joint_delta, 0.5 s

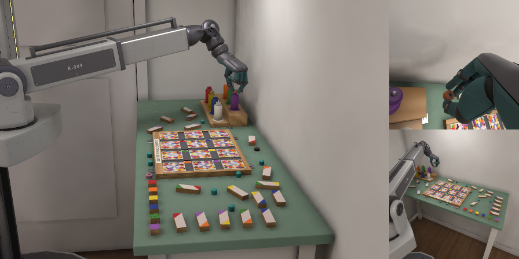R joints -39 98 222 -31 -78 58, 702 417 149, 0 -1 -100, 95 -31 0, 15, tips 15 32 122, 24 63 123, 6 60 123, -9 31 76, -18 32 69. Torso joints 550. Base. Camera 814 -1173 557, -16 93 -34, 99 17 0

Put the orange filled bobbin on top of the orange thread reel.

R428508544519519453497t500503499i500500500m500498499r500501500l501500500 B500500500
